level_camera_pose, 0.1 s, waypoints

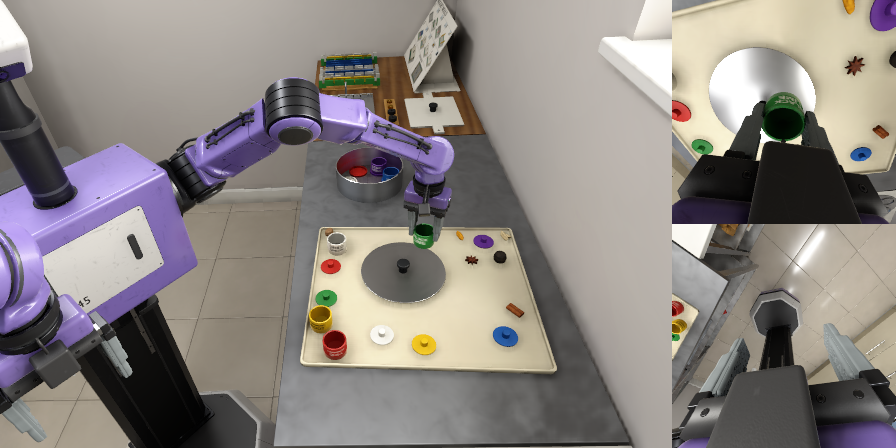R -328 488 292, 0 100 0, -67 0 -74, 94. L 170 737 838, 0 100 -1, 90 0 -43, 48. Base. Camera 857, -4 64 77, 100 6 0
R418622323500600500433500426094 L542684459500600499590500457048 B500500500

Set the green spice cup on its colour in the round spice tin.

L538684476500600500597500474038
